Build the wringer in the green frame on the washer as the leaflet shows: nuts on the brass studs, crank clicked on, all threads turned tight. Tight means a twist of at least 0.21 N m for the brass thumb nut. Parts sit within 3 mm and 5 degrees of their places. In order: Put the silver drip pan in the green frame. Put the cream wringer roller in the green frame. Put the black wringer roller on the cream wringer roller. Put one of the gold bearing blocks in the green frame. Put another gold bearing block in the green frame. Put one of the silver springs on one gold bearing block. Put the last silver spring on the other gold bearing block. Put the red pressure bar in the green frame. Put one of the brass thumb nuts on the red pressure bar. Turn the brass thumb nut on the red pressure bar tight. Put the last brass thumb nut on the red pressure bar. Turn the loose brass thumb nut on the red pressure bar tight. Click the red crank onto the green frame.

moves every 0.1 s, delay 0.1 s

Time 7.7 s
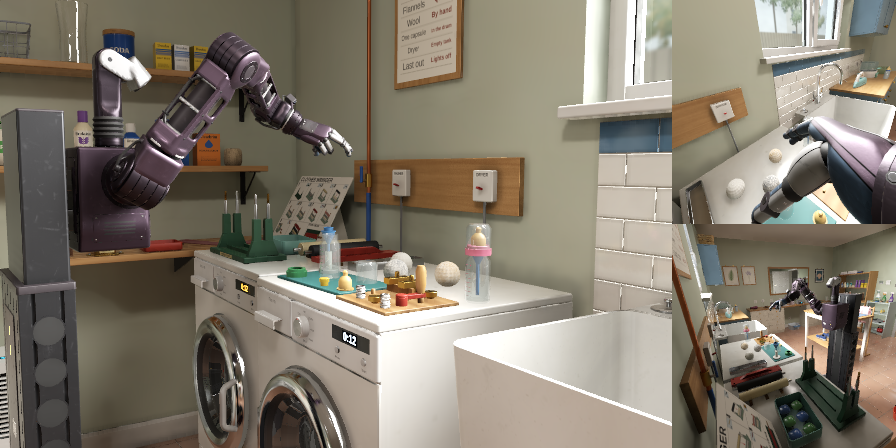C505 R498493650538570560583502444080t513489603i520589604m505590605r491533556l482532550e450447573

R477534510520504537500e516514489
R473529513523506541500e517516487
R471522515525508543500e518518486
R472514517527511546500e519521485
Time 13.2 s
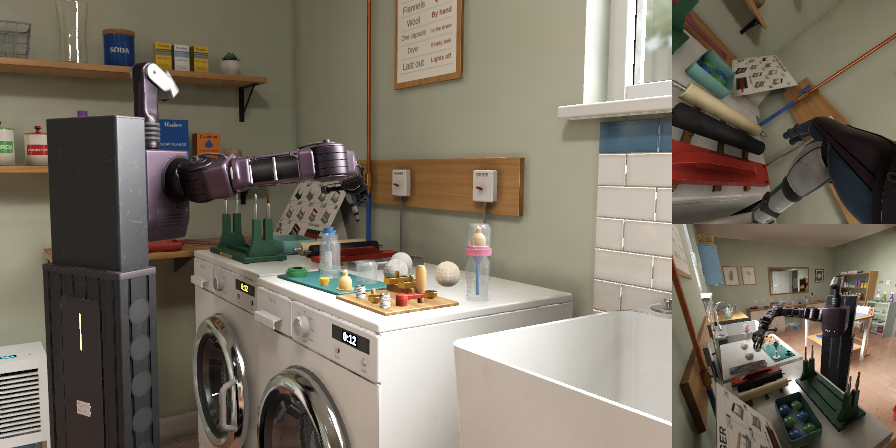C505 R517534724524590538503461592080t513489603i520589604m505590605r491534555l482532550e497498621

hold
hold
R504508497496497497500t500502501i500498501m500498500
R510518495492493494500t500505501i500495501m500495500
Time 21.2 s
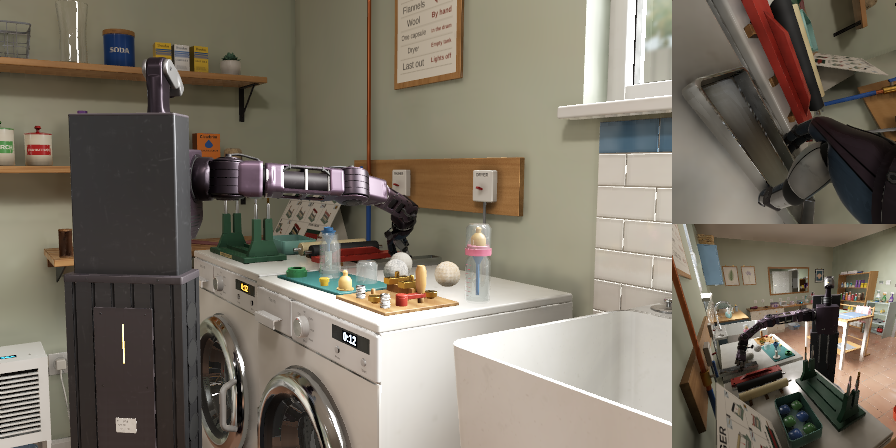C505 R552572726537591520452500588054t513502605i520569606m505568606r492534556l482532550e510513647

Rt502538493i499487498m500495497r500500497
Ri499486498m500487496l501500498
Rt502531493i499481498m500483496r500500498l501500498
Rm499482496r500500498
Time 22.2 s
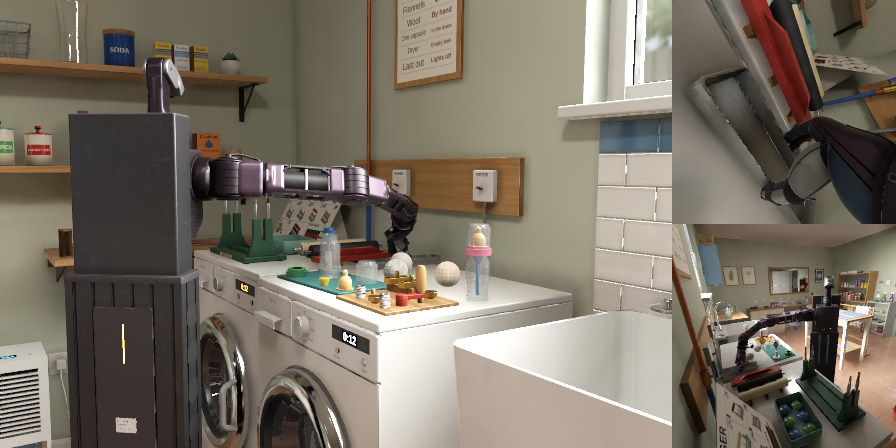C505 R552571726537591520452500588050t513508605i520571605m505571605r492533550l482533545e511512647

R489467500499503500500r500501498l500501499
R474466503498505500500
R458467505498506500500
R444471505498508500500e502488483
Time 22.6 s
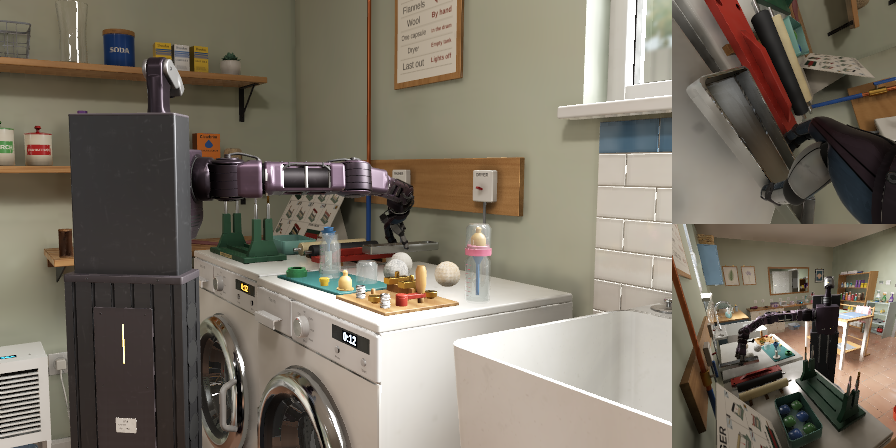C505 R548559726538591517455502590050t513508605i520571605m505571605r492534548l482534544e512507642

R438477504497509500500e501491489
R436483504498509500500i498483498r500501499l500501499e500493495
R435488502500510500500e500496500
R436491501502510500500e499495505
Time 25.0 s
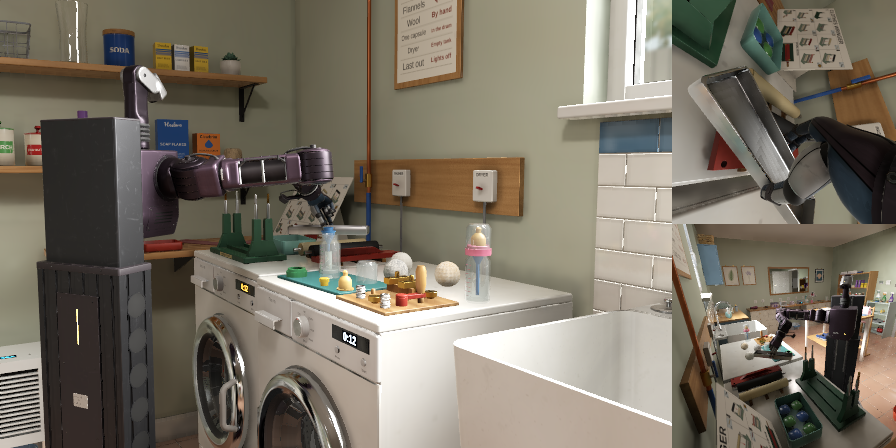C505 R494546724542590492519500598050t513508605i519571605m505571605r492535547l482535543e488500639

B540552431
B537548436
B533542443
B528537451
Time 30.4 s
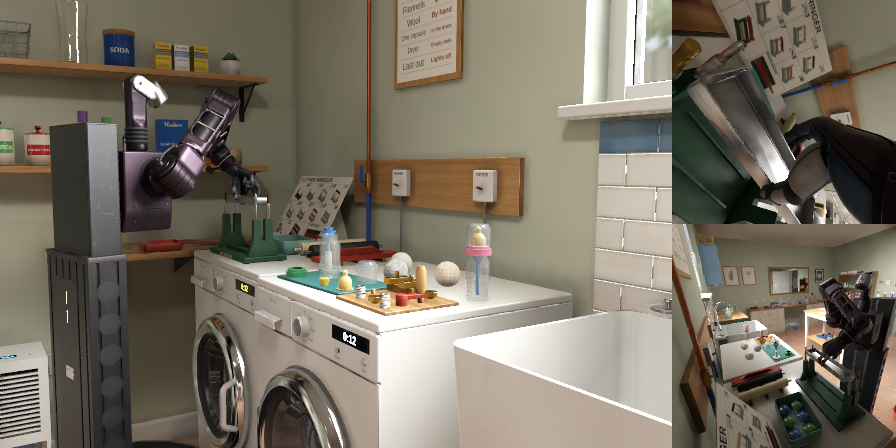C505 R425528778520590462586503550050t513508605i520571605m506571605r491536547l482535543e417455726

R499530500e510519511
R499529499e509519511
R499529499e508520511
R499529500e507520511
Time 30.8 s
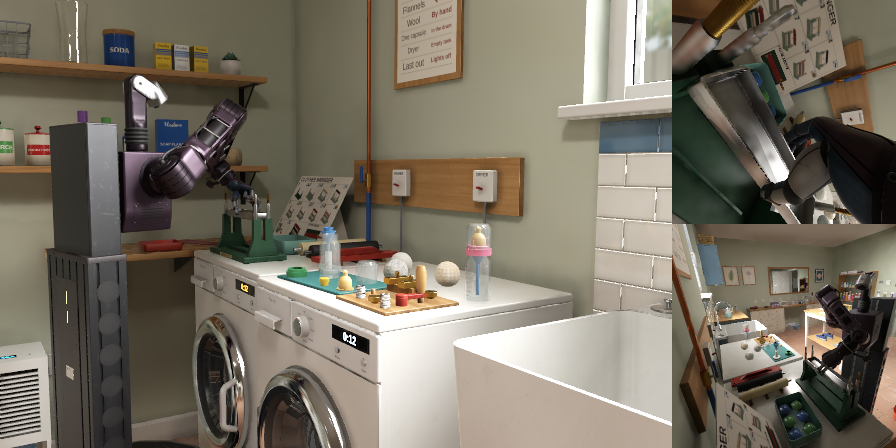C505 R425540778520590461586503550050t514508605i520571605m506571605r491536547l482535543e421463730

R499529500e507521511
R499529500e507522510
R499528499e506521509
R499525499e504519508
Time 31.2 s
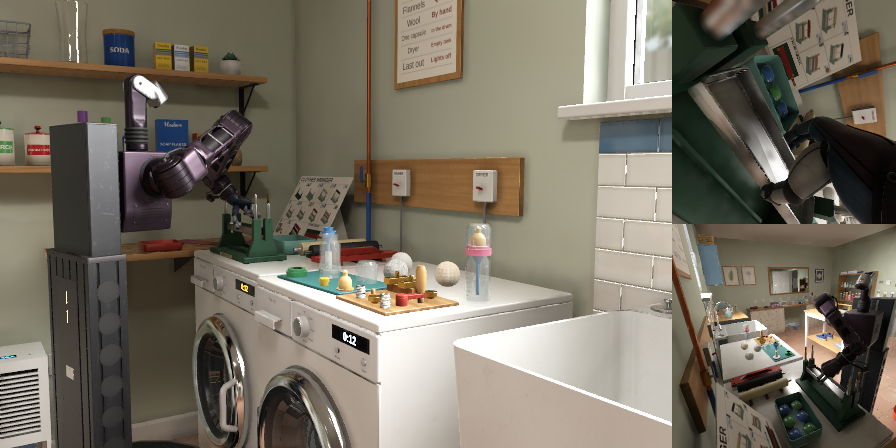C505 R425552778520590461586503550050t514508605i520571605m506571605r491536547l482535543e423472735

R499518500e503514506
R498512500
hold
R499501499
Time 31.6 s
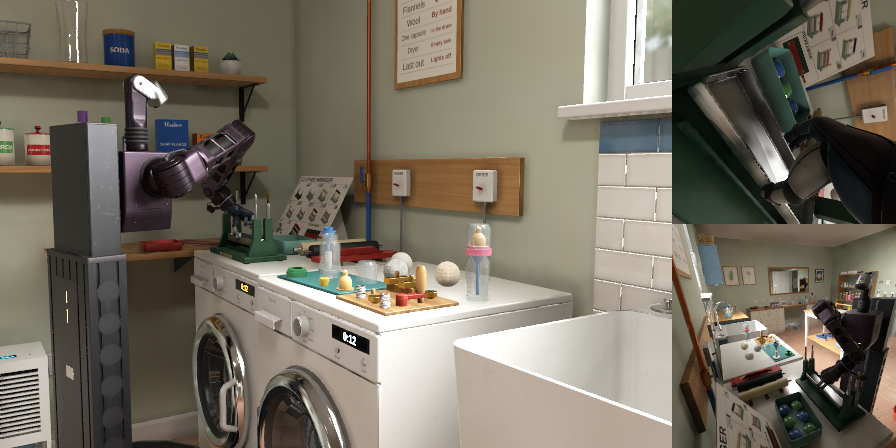C505 R425560778520590461586503550050t514508605i520571605m506571605r491536547l482535543e425478737

hold
hold
hold
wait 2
R498501501501499498500
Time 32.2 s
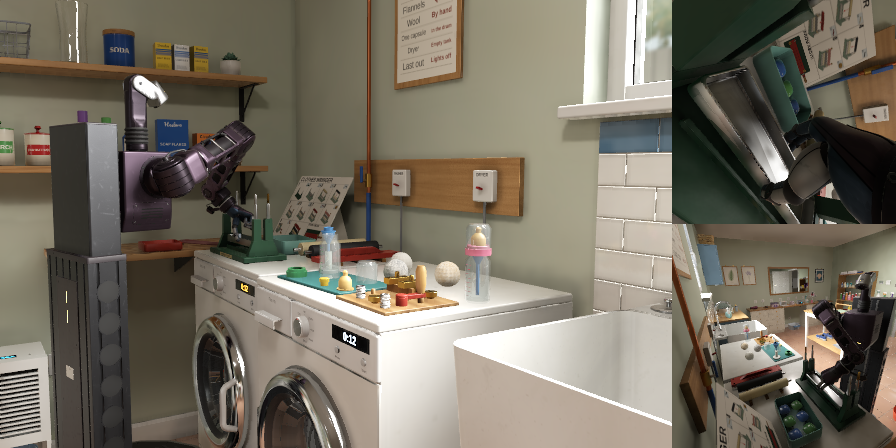C505 R425561778520590462586503550050t514508605i520571605m506571605r491536547l482535543e425478737

R497504501502499496500
R496506501502499496500
R497506500502499496500
R498507500
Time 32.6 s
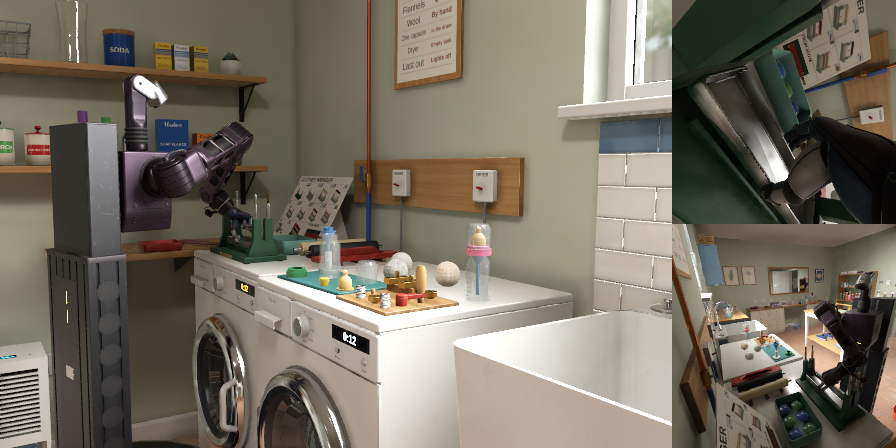C505 R424563778524590464586498551050t514508605i520571605m506571605r491536547l482535543e423479739

R499508500
hold
hold
hold
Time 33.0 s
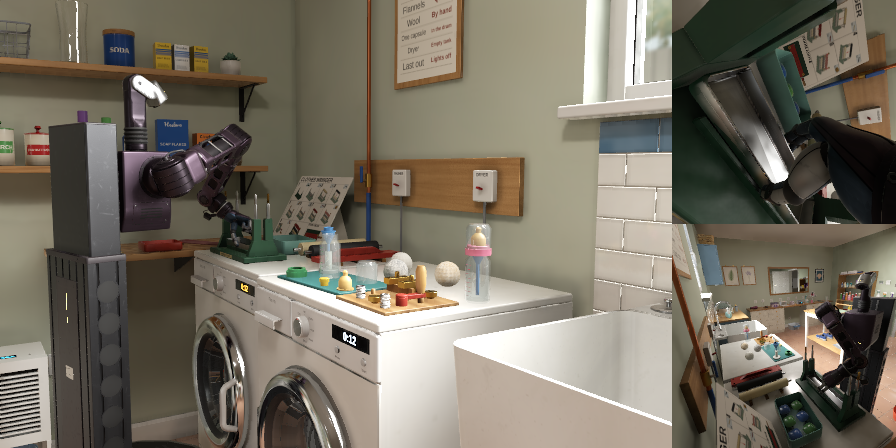C505 R424565778526590465585495552050t514508605i520571605m505571605r491536547l482535543e422481740

hold
R500499500500500500500
hold
Rt501532492
hold
R499500500t501528495i499486499m499487498
Rt500512499i500494500m500495499
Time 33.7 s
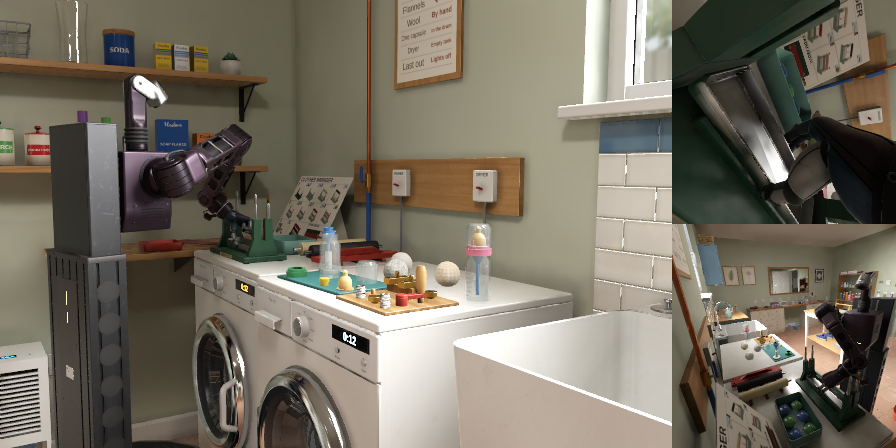C505 R424565779526590465585496552050t513508605i520571605m505570605r491536547l482535543e422481740

Rt500499500i500501500m500501500
Rt500497500i500503500m500503500
Rt500496500i500505500m500504500
Rt500490500i500510500m500509500r500498502l500499503
Rt500493500i500505500m500506500r501497503
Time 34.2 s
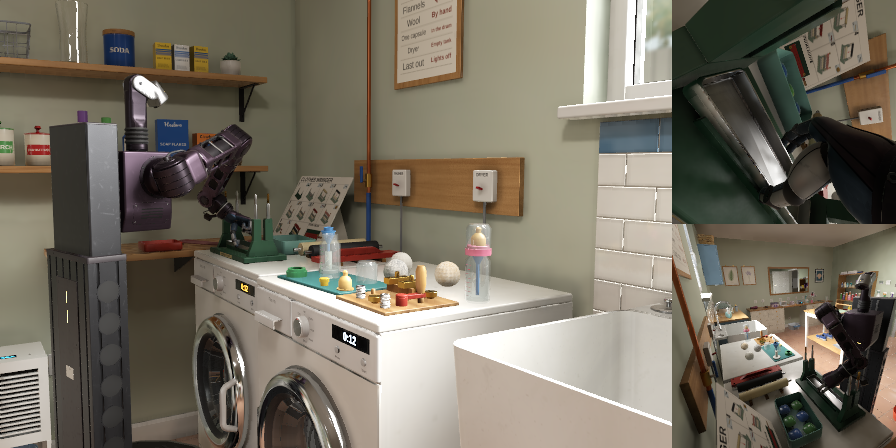C505 R424565779526590465585496552056t513504605i520574605m505573605r491536547l482535543e422481740

Rt499497500m500503500r500499505l501498505
Rr500500503l500500503
Rr500500502
Rt500501500r500500502l500500501
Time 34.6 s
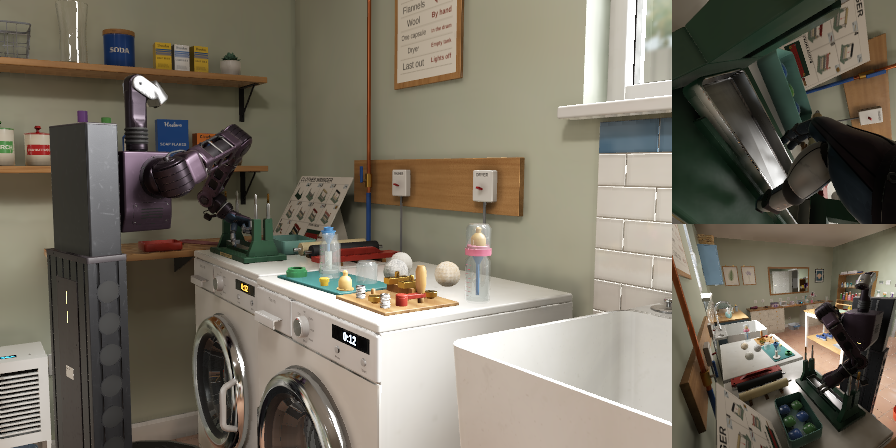C505 R424565779526590465585496552067t513499605i520579606m505579606r491534551l482533547e422481740

Rt500501500l500500501
Rr500500502
Rr500500502l500500501
Rt500508500i500491500m500491500r500500502l501499502
Rt500502500i500499500m500499500
Ri500499500m500498500
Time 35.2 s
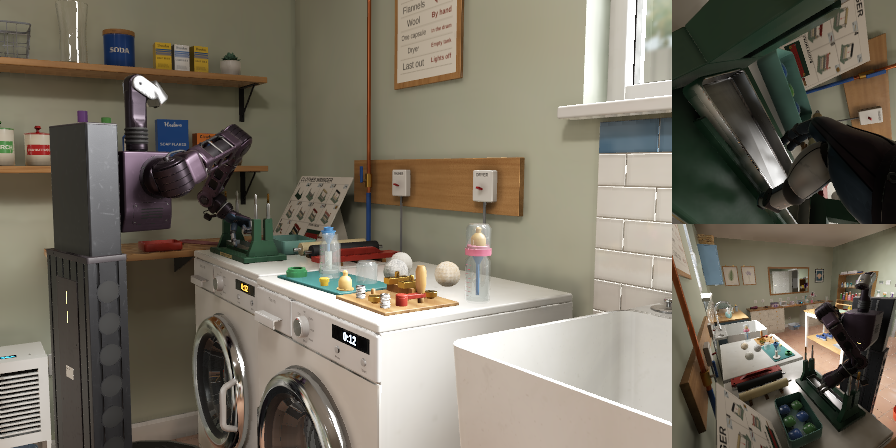C505 R424565779526590465585496552059t513503605i520575606m505575606r492534555l482533550e422481740

Rt500503500i500496500m500495500
Ri500496500m500495500
Rm500495500
Rt500499500i500501500m500499500
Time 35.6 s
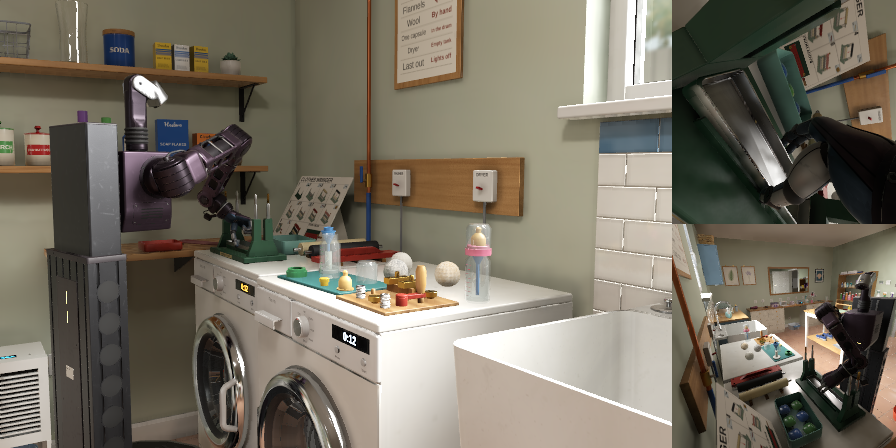C505 R424565779526590465585496552054t513505605i520572606m505571606r492534555l482533550e422481740

Rt500505500i500498500m500497499l500500499
Rt500511500i499495500m500494499r500500497l500500498
Rt501516499i499492499m500492498
Rl501500498
Rt501515499m500492499r500500498l501501498
Ri500492500m500492499r500500498
Rr500500498l500500498
Rr500500498l500500498
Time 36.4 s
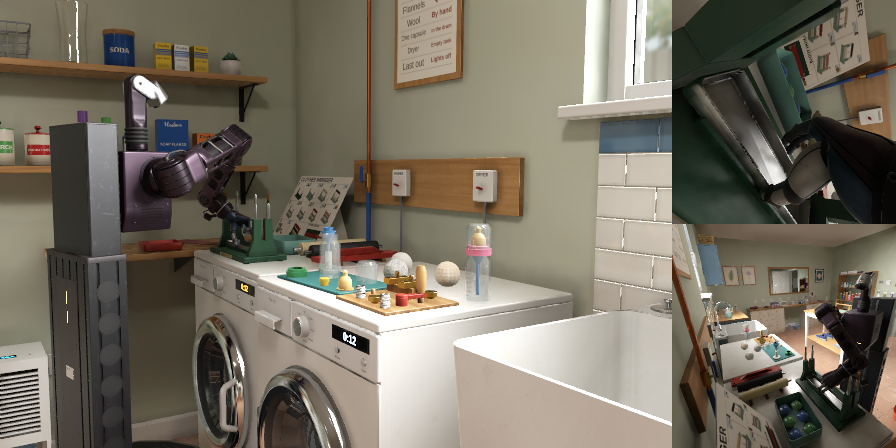C505 R424565779526590465585495552051t513507605i520571605m505570605r492534551l482534546e422481740

hold
R500501499r500500498l500500498
R501502498
R501502497
Rt500515498r500501499l500501499
hold
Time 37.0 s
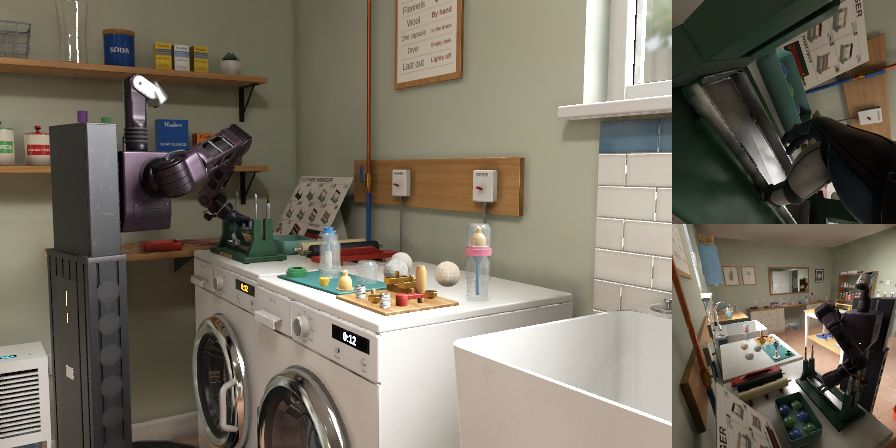C505 R424565778526590465585495552050t513507605i520571606m505569605r492534549l482533544e422481740

hold
hold
R500500500500500500500r500501499l500501499
hold
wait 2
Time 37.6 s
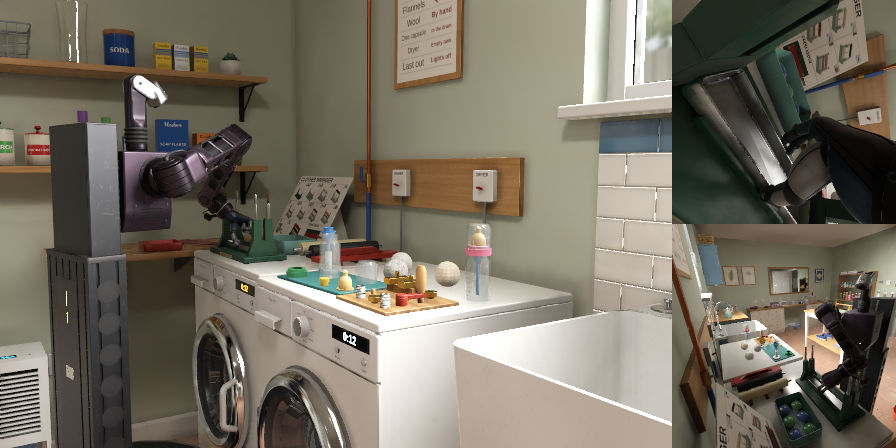C505 R424565778527590465585495552050t513507604i520571606m505569605r492535547l482535543e422481740

R500500500500500500500
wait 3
Rt499512499i499494499m501496500r500501500
Rt500505500i500498500m500499500
Rt500499500i500501500m500501500r500499500
Rt500497500i500503500m500503500r500499500
Rt500495500i500505500m500505500
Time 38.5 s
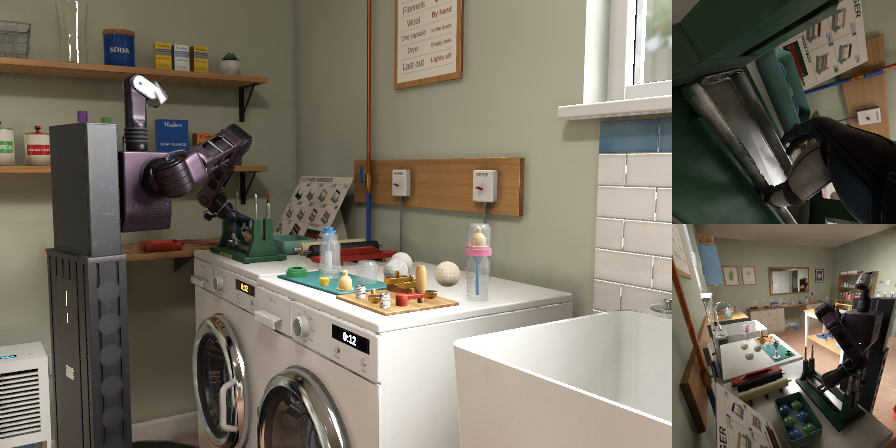C505 R424565778527590465585494552052t513506604i521572606m505568604r492535547l482535543e422481740

Rt500493500i500508500m500511501r500500502l500499501
Rt500495500i500505500m500510501r500499505l500498504
Rt500498500i499502500m500506500l500499503
Rm500501500l501499505
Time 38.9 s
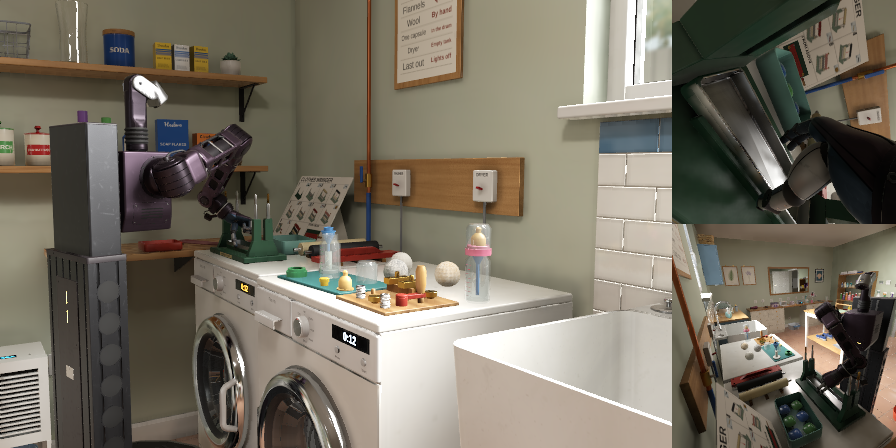C505 R424565778527590465585495552067t513499604i521579606m505579605r492534550l481534545e422481740

Rr500500502
hold
Rr500500502l500499502
Rl500500501
Rr500500502l500500501
R498496501
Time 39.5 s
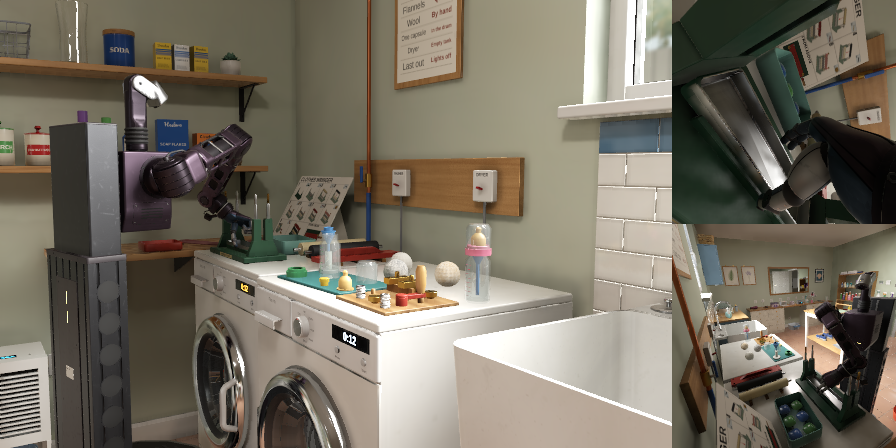C505 R424565778527590465585495552066t513500604i520579606m505579605r492534554l482533549e422481740

R496489503500500501500
R496483506500499502500
R499481507499495502500
R511482507498489503500e516491487
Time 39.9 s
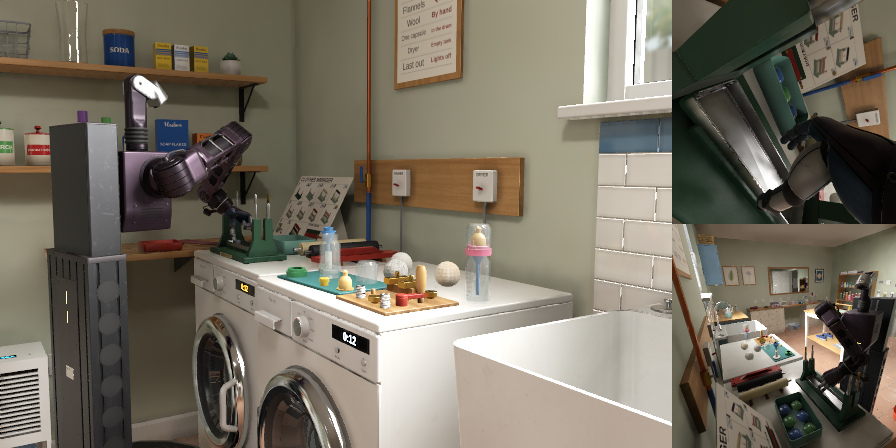C505 R423560780526590466585496553066t513500604i520579606m505579605r492534555l482533550e422479739

R529484508497482505500e539498476
R548487507497477508500
R558490505496475509500
R560492503496474508500e546506459
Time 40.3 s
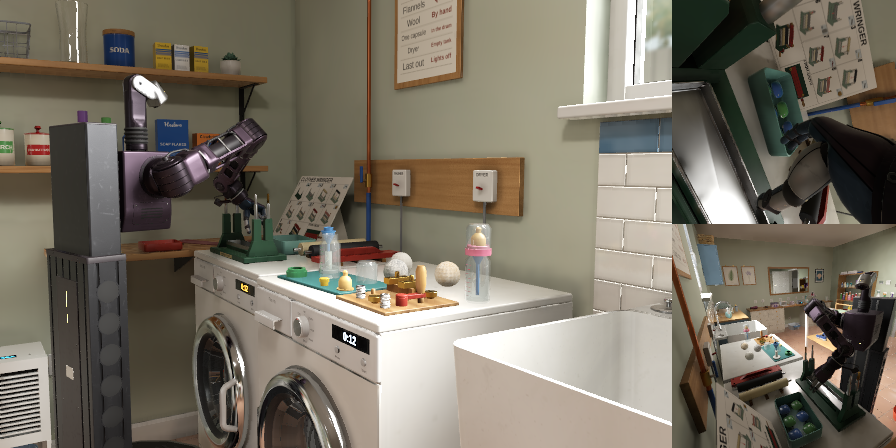C505 R437554783526591468568506573066t513500604i520579606m505579605r492534555l482533550e435477731

R557494502496473506500e540511461
R554497500497472505500e534512463
R551498498499472503500
R547500495500472502500
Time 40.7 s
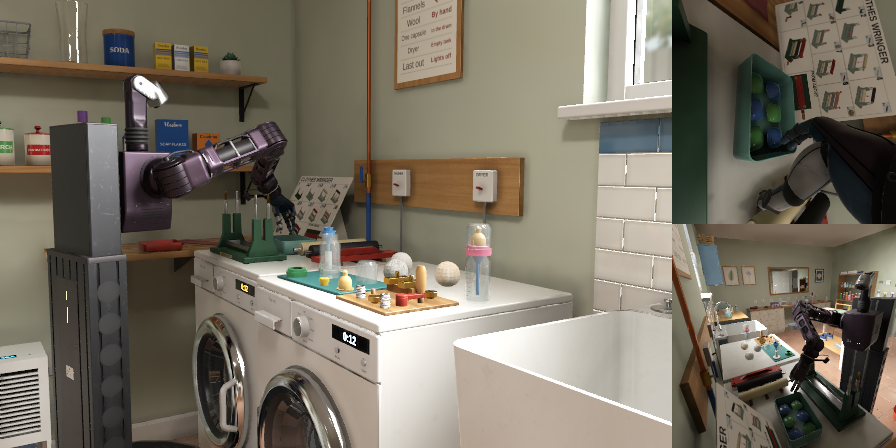C505 R460553784529592474535515592066t513500604i520579606m505579605r492534555l482533550e451480715

R543502494501472502500
R540503493503472501500
R538505491505472500500
R536506490507473500500
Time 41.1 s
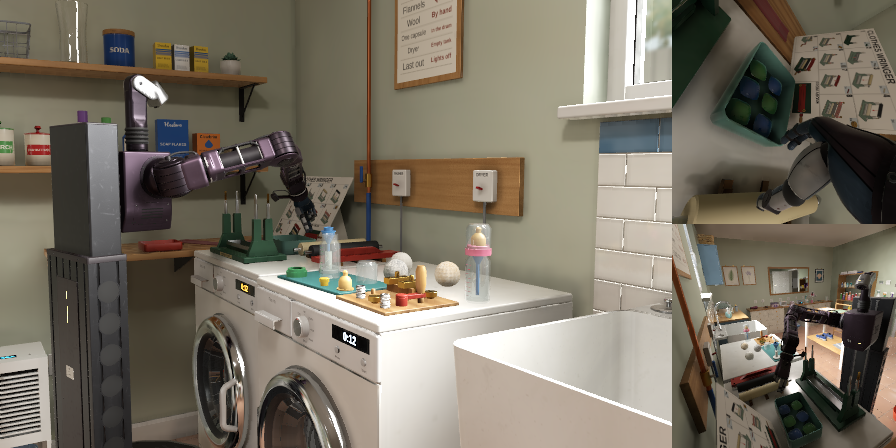C505 R478554782534593489497513599066t513500604i520579606m505579605r492534555l482533550e461488702

R535507490507474500500
R533508490507476500500
R528509491506479500500
R522507493505483500500
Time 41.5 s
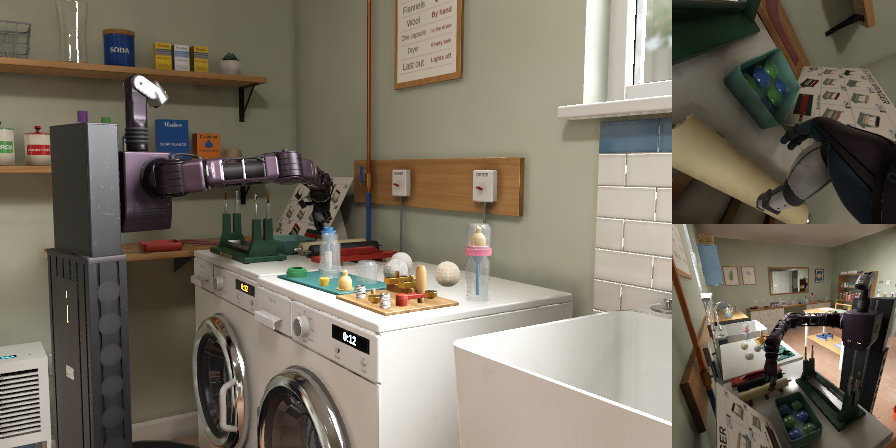C505 R493557779533594510463503593066t513500604i520579606m505579605r492534555l482533550e466501693

R515505495503488499500
R508503497501492499500
hold
hold
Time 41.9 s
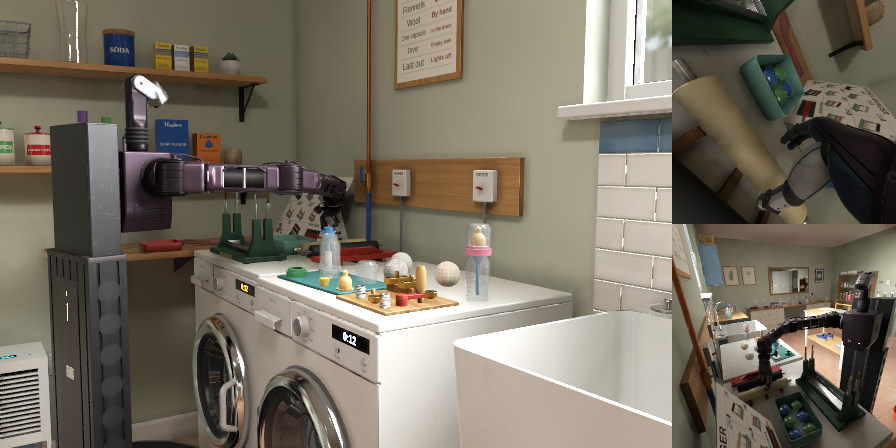C505 R499559777531593519449500586066t513500604i520579606m505579605r492534555l482533550e466509693

hold
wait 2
R498499501
hold
hold
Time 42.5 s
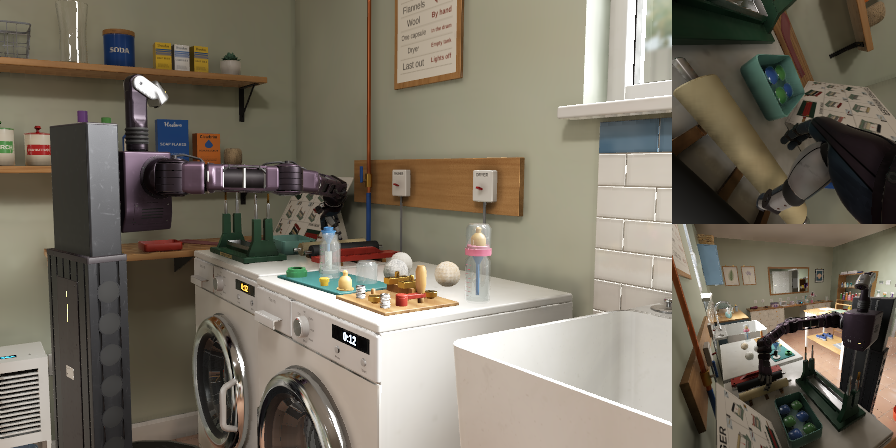C505 R499559778531593518449500586066t513500604i520579606m505579605r492534555l482533550e466509694

R498499500
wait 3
Rt500498500i500503500m500501500r500499504l500499501
Rt500494500i499507500m500505500r499499518l501498511
Rt500491499i498509499m499509500r498519541l499506531
Rt500492499i498507499m499509500r496548543l495533540
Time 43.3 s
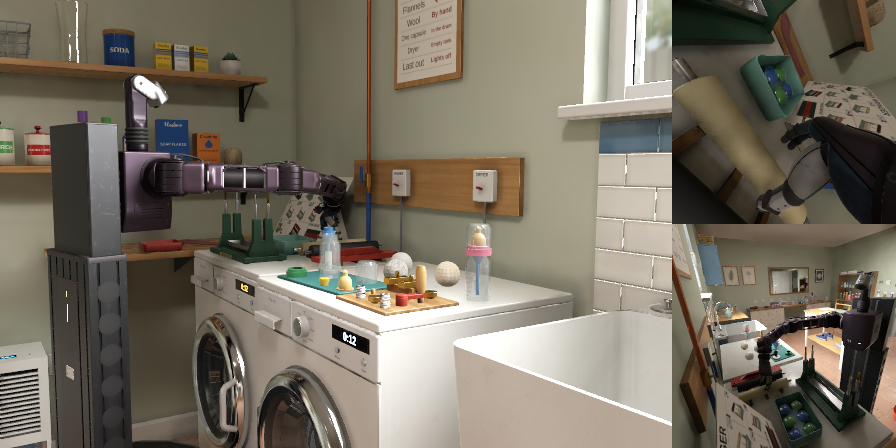C505 R498559778531593518449500586071t513498604i520582606m505580605r492532560l482532552e466509694

Rm499507500r498552529l493551527
Rm499503500r500539508l494549507
Rr501518499l499526496
Rr500508498l501510496
